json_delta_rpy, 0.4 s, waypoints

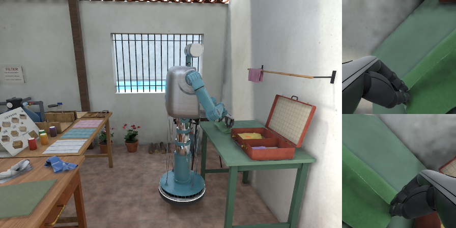R 419 -53 62, -1 0 -100, 100 3 -1, 0, tips 15 40 125, 20 52 126, 2 49 126. L 414 153 61, 0 0 -100, -100 -3 0, 0, tips 16 -36 125, 22 -51 126, 3 -48 125. Base. Camera -273 -1755 682, 9 96 -27, 100 -9 0

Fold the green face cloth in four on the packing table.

{"right": {"position": {"x": 24.6, "y": 0.1, "z": -26.6}, "rotation": {"roll": 0.1, "pitch": -0.1, "yaw": 0.0}, "thumb": {"thumb_x": 3.0, "thumb_y": 30.1, "thumb_z": -13.8}, "index": {"index_x": -0.6, "index_y": -20.1, "index_z": -9.0}, "middle": {"middle_x": 2.8, "middle_y": -10.3, "middle_z": -5.7}}, "left": {"position": {"x": 23.0, "y": 0.5, "z": -26.8}, "rotation": {"roll": 0.0, "pitch": -0.1, "yaw": -0.1}, "thumb": {"thumb_x": 2.2, "thumb_y": -30.0, "thumb_z": -13.0}, "index": {"index_x": -2.4, "index_y": 20.3, "index_z": -9.6}, "middle": {"middle_x": 1.6, "middle_y": 8.5, "middle_z": -4.6}}, "base": {"forward": 0.0, "left": -0.1, "turn_left": 0.0}}
